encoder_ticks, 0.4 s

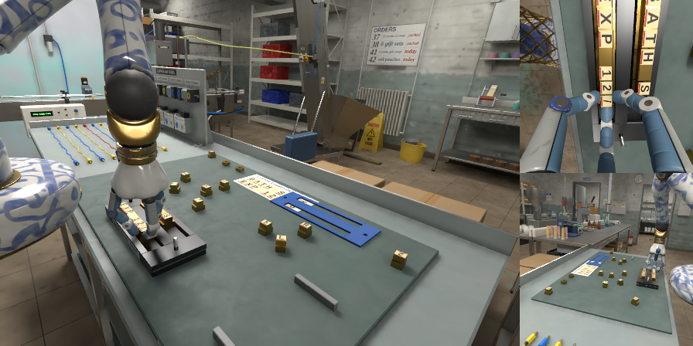R joints -14 45 -62 138 70 50 -74, 313 -164 51, 2 14 -99, 87 -48 -5, 16, tips 0 -17 146, 15 9 146, -11 6 144. Torso joints 589. Base. Camera 178 -646 346, 61 71 -35, 77 -64 4
1892,2559,1342,3617,2842,2615,1205,16,0,-17,146,15,9,146,-11,6,144,589,0,0,2048

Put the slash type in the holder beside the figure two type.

1893,2559,1342,3617,2841,2616,1205,23,0,-22,146,19,11,146,-14,9,144,589,0,0,2048
